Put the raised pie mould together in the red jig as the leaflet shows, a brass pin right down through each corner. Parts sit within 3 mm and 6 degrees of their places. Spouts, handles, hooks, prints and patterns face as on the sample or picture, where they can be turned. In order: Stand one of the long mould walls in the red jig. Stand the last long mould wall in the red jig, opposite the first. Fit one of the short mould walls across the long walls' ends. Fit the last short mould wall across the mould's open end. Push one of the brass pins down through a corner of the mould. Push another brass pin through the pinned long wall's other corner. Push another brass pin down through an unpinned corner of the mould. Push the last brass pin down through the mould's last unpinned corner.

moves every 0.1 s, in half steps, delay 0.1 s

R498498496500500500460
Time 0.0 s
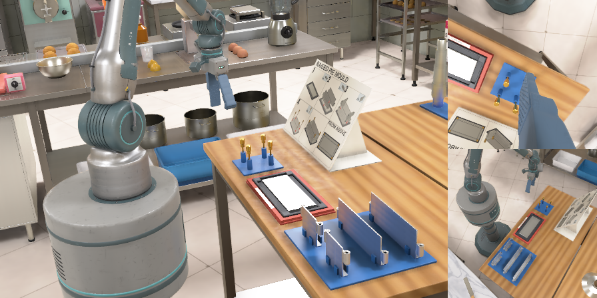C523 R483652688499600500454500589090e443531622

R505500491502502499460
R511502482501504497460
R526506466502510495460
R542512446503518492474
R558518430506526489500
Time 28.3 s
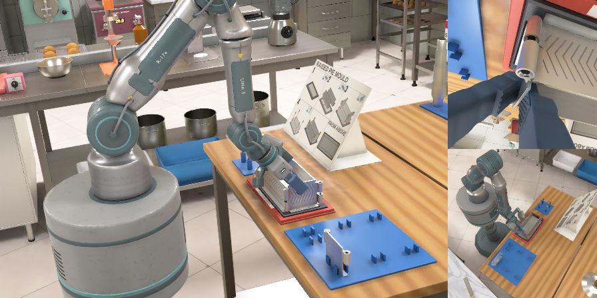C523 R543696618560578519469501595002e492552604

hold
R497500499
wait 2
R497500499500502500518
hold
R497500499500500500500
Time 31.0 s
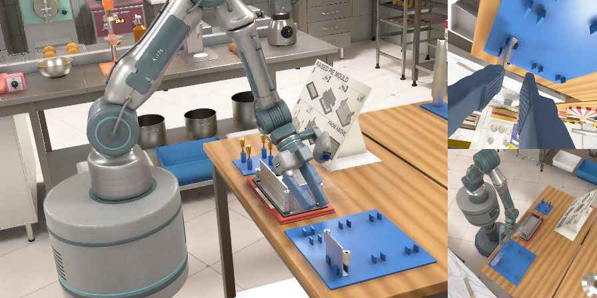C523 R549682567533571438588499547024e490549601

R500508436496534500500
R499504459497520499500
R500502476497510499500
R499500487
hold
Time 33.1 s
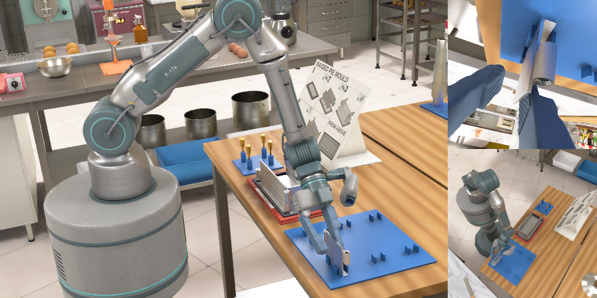C523 R553697543522570432595500530024e504563588

hold
hold
R498498501
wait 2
R498484501
R496466502
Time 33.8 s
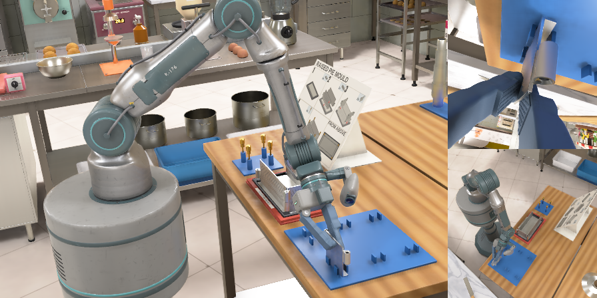C523 R553696543522570432595500530002e503563588

R495440513500496500500
R492424530499490498500
R487426559499482498500
R482440583500476500500
R479456599500470500500
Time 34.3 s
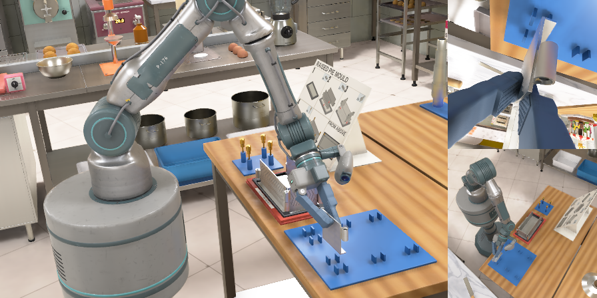C523 R551681552529570434592499540002e490549594

R479464608500466500500
R479470615500462500500
R479472619501458502500
R477476624501456502500
R476480627500452500500
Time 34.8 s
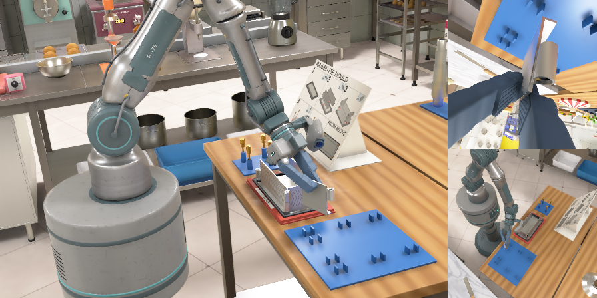C523 R546672582549569447574500568002e476540607

R475482630500450500500
R476484632503448501500
R475484634503448501500
R475486634503448501500
R475488634501448502500
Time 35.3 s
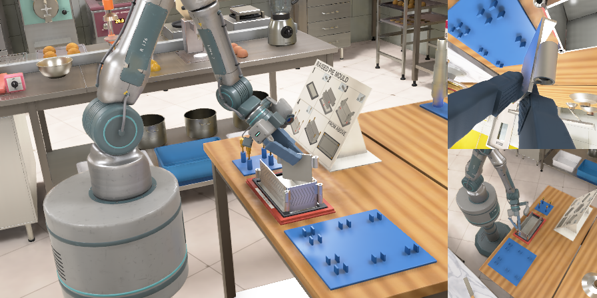C523 R540668616567569473537500593002e464535615

R475490630501450502500
R473492626502454499500
R474496623502456499500
R475500619503460501500
R477502614503464501500
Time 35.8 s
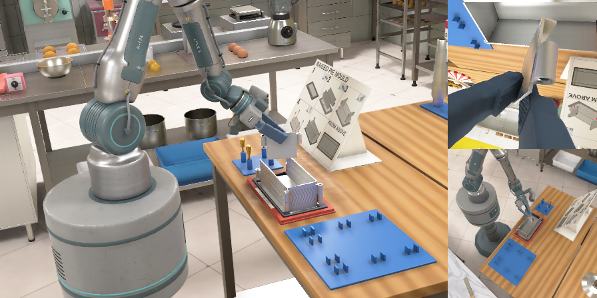C523 R532667652572569505493501600002e457535622

R476510607503468501500
R479518599500472500500
R483538580500478500500
R489556558503484501500
R493570529503490501500
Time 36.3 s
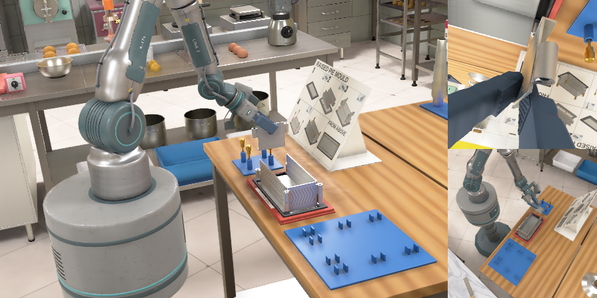C523 R527675675569569520471501596002e460542635

R495572509
R497564497
R498548496
R500530496
R498516496
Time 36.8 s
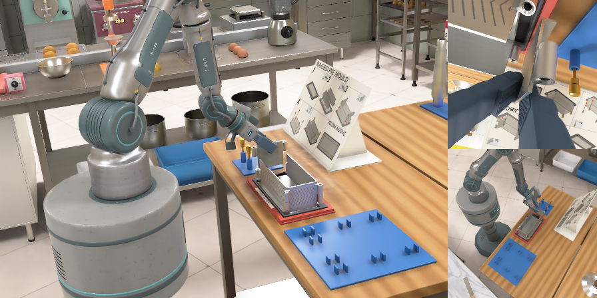C523 R527690677569570522470500595002e468553645

hold
hold
hold
hold
R501498497
R502498495
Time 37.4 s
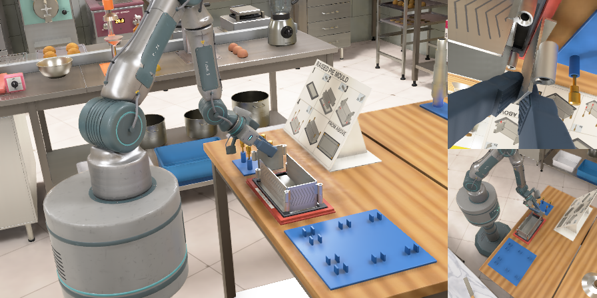C523 R527691676568570522470500595002e469553646

hold
hold
hold
R501500488
R506504480
R507506473
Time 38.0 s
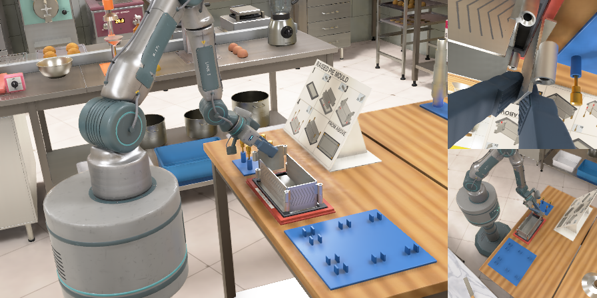C523 R528691674569570522470500595002e470554645

R506508473
R503512481
R500516489
R500514496
R499510498
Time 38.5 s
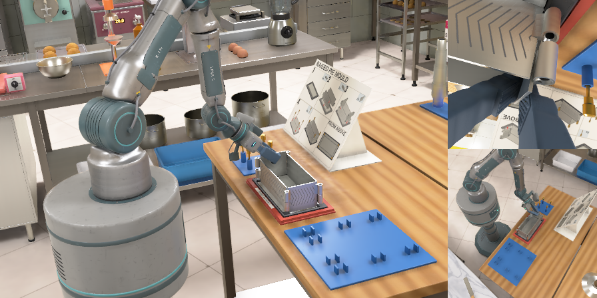C523 R529695671569570522470500595002e474557645

R499504498
hold
hold
R498500496500500500526
hold
hold
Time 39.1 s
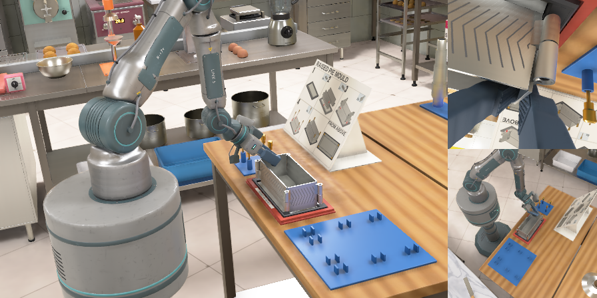C523 R529696671568570522470500595016e475557646

hold
hold
R499496498
hold
R499486503
R496474506
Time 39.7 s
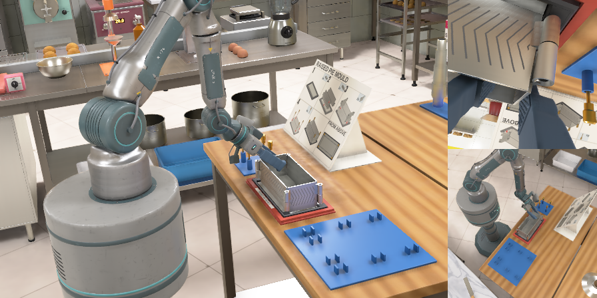C523 R529695671568570522470500595032e474557645

R495450504
R493432503500498500500
R471436519500484500500
R444454541500468500500
R423474557500452500500
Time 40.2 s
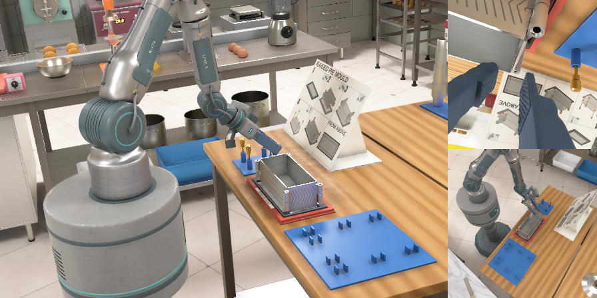C523 R520681678564570532455501589032e464546638

R414488563500444500500
R418498557500448500500
R431502546501458502500
R449504534501470502500
R466508522501480502500
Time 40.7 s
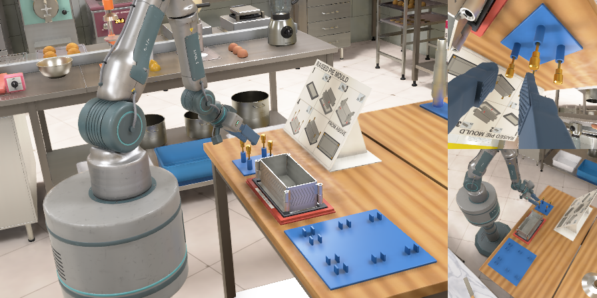C523 R503682690549570552426501567032e459544639

R479508512
R491506504500496500500
R496504500
hold
hold
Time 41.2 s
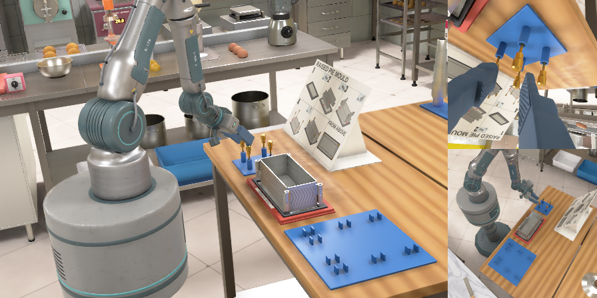C523 R501683692547570554424501565032e460545641

hold
R505504502
R510512508
R518522516
R522528521
R519526518
